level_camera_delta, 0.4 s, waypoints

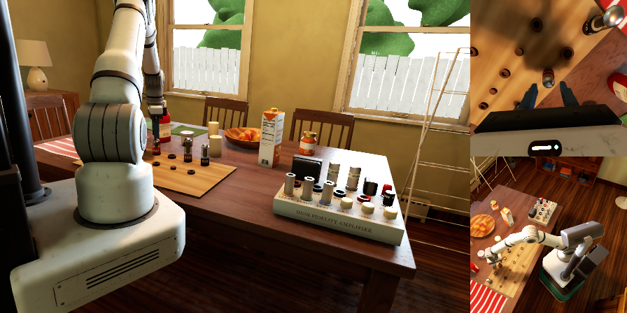R -311 301 1116, 0 100 1, -36 -1 93, 46. Base. Camera 400, 2 32 95, 100 -6 0

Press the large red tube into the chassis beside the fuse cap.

R500511500 B500500500
